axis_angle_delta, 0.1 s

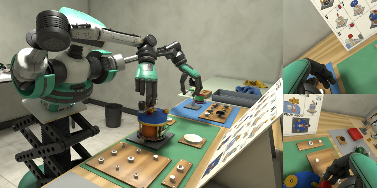R 589 -60 147, 0 0 -100, 56 -83 0, 23, tips 15 28 123, 24 65 125, 5 66 125, -10 40 60, -22 40 54. L 637 235 131, 0 0 -100, -100 -9 0, 29, tips 15 -24 124, 24 -69 125, 6 -69 125, -10 -40 66, -22 -40 59. Base. Camera 923 -683 356, -49 83 -25, 85 52 5

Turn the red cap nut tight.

right position: 0.0 0.0 0.0; rotation: 0.00 0.00 1.00 6.0; gripper: 2.3; thumb: 0.0 0.1 0.0; index: 0.0 0.0 0.0; middle: 0.0 0.0 0.0; ring: 0.0 0.0 0.0; little: 0.1 0.0 -0.1
left position: 0.0 0.0 0.0; gripper: 2.9; thumb: 0.0 0.1 0.1; index: 0.0 0.0 0.0; middle: -0.1 0.0 0.1; ring: 0.0 0.0 0.0; little: 0.1 0.0 -0.1
base: 0.0 0.0 0.0
